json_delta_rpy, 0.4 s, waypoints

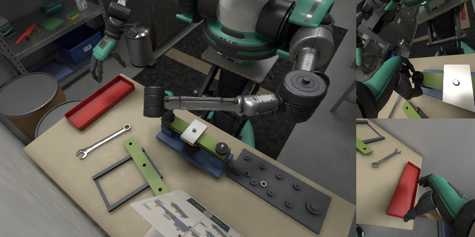R 405 -341 956, 0 1 -100, 98 -19 -1, 96, tips 15 -12 123, 21 106 124, 4 106 125, -13 107 122, -28 104 102. L 444 -26 953, 0 0 -100, 82 58 0, 16, tips 17 -25 106, 17 -68 108, 6 -43 74, -10 -40 66, -22 -39 60. Base. Camera 772 282 1542, -46 -38 -80, -60 80 -3

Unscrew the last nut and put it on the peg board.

{"right": {"position": {"x": -0.6, "y": 0.2, "z": -0.1}, "rotation": {"roll": 0.0, "pitch": 0.0, "yaw": 0.3}, "thumb": {"thumb_x": -0.1, "thumb_y": 0.0, "thumb_z": 0.0}}, "left": {"position": {"x": -1.3, "y": -0.6, "z": 0.7}, "rotation": {"roll": 0.3, "pitch": -0.2, "yaw": -23.0}, "grip": 0.17, "thumb": {"thumb_x": 0.0, "thumb_y": 0.1, "thumb_z": 0.0}, "index": {"index_x": 0.5, "index_y": -0.1, "index_z": 0.4}, "middle": {"middle_x": 0.0, "middle_y": 0.0, "middle_z": 0.1}, "ring": {"ring_x": 0.0, "ring_y": 0.3, "ring_z": -0.6}, "little": {"little_x": 0.2, "little_y": 0.1, "little_z": 0.0}}, "base": {"forward": -0.2, "left": 0.0, "turn_left": 0.0}}
